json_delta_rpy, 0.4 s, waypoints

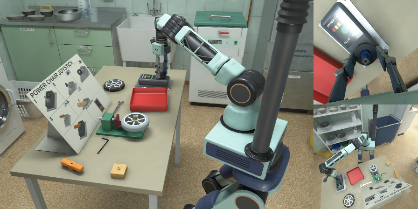R 599 -303 83, 1 -1 -100, -5 -100 1, 55. Base. Camera -188 846 712, 50 -69 -52, -82 -58 -2

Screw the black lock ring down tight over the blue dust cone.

{"arm": {"grip": 0.49}}
